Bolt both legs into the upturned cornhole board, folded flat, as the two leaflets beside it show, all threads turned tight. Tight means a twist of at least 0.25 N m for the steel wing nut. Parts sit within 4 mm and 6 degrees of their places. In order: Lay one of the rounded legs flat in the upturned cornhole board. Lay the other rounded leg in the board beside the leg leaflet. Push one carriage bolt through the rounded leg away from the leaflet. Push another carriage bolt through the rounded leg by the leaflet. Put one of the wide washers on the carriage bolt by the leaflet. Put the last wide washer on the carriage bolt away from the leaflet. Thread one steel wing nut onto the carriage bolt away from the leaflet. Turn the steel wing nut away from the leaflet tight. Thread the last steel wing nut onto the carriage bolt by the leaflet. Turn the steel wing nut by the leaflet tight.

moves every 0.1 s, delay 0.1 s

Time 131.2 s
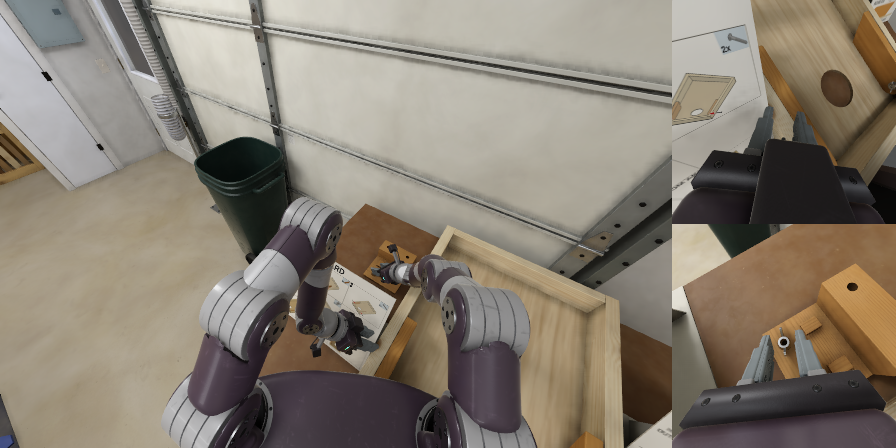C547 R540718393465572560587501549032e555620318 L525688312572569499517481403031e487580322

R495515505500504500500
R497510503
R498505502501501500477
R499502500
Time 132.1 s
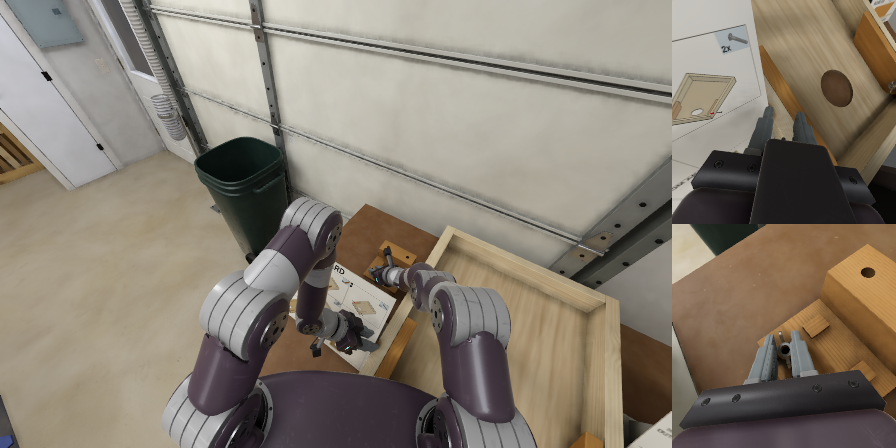C547 R537725396469572563590501543022e552628318 L525688312572569499517481403031e487580322

R501478496
R502470493499501501500
R505468482496506508500
R509471468493513516500
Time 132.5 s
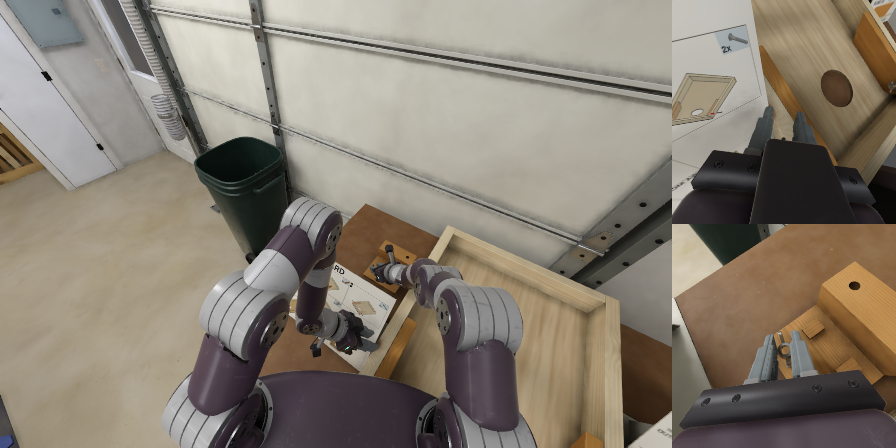C547 R538715393469571563591503541022e553616315 L525688312572569499517481403031e488580322

R513474455490520523500
R516476446487525529500
R516477442485528531500
R515479441483528530500
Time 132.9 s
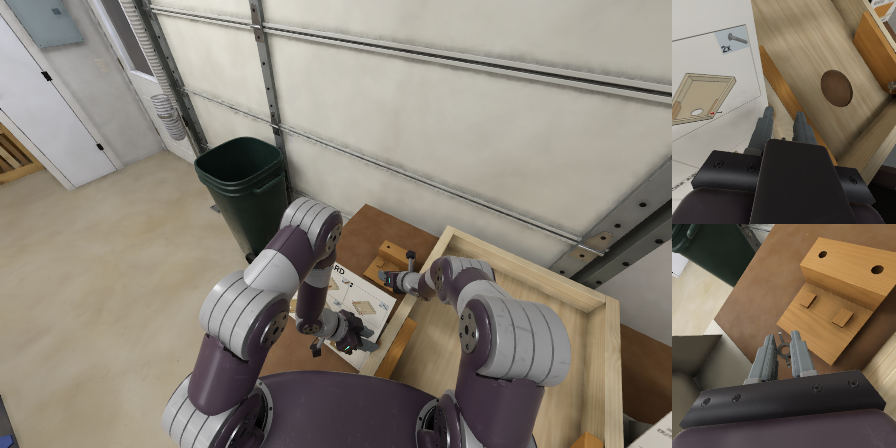C547 R544705376465569563592536512022e558603309 L525688312572569499517481403031e487580322

R513482439480529530500
R510487438478529529500
R508491437476529527500
R505494439476527523500
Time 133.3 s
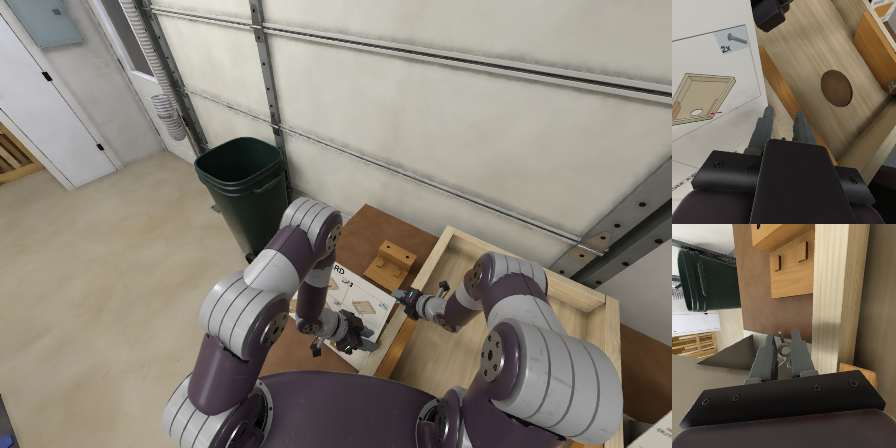C547 R550697349461570560562568461022e567590300 L525688313572569499517481403031e487580322

R502497451480521517500
R500499468486514512500
R500499484493507506500
R500499495497502502500
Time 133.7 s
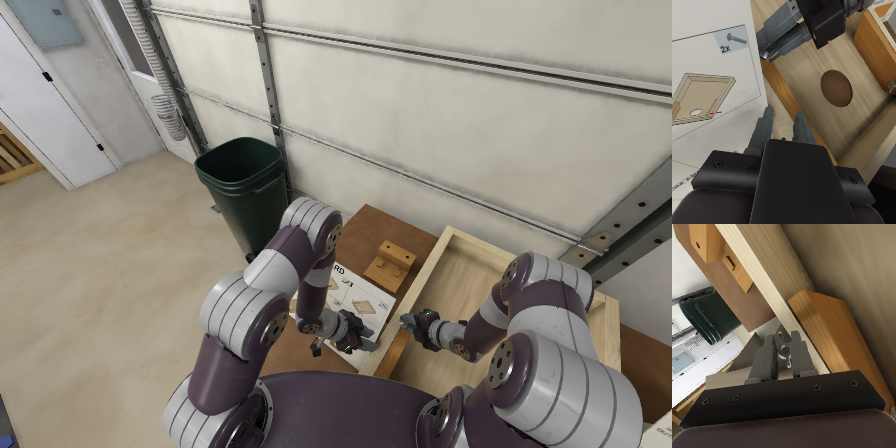C547 R552696328459575552523563426022e574583295 L525688313572569499517481403031e487580322

hold
hold
B499500500
B493503495
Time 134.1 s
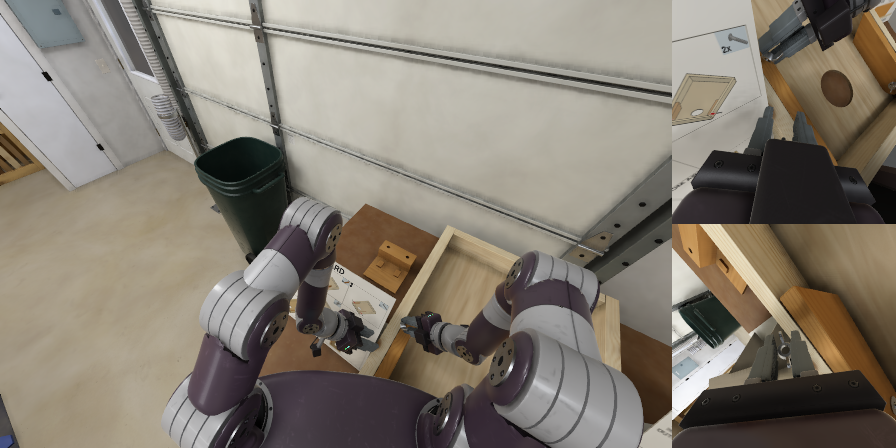C547 R552696327459576551522562425022e574583295 L525688313572569499517481403031e487580322

B482508485
B470513475
B459518466
B451521459
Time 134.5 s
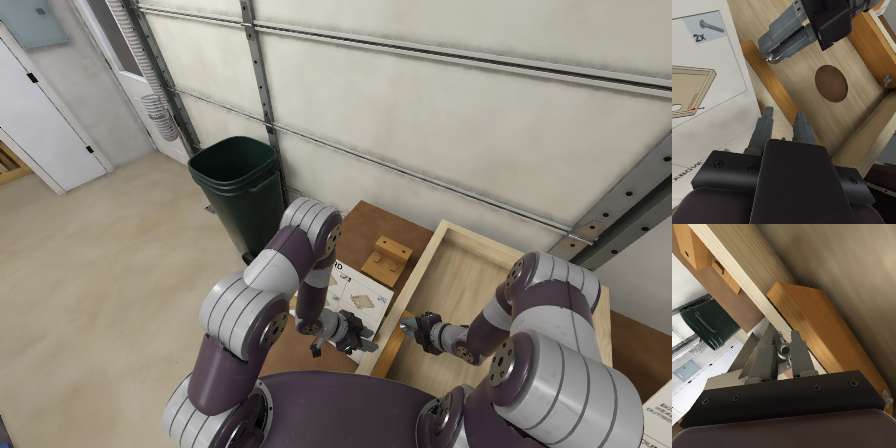C547 R551696326459576551522562425022e573583288 L524688311572569499517481403031e486580317

B447523456
B445524454
B448524456
B454521461
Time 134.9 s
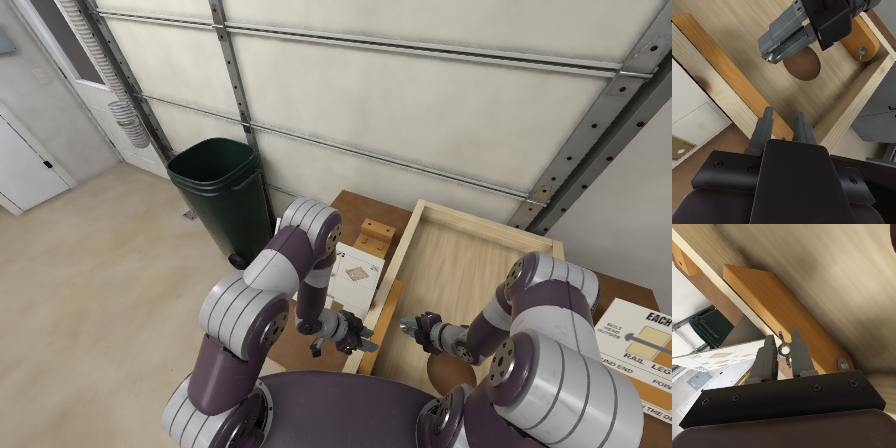C547 R551696327459575551522563425022e574583295 L524688313572569499517481403031e487580323

B461517467
B471512476
B484507486
hold
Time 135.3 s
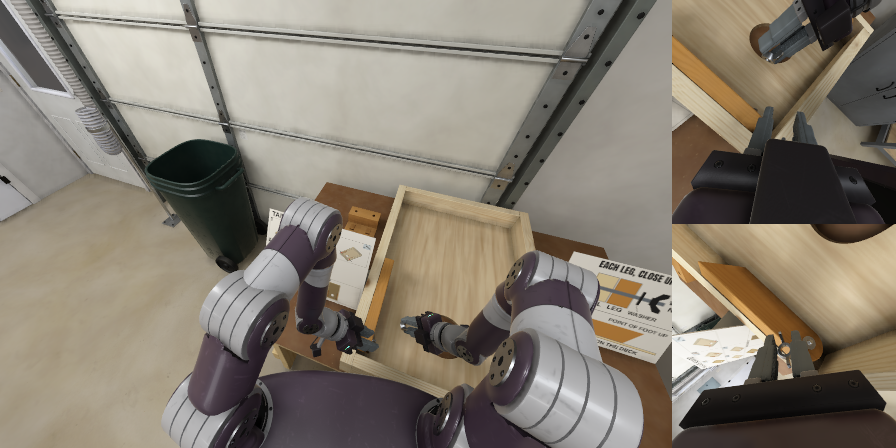C547 R552696328459575551522563425022e575583297 L525687314573569499517481403031e488580324

hold
hold
hold
hold
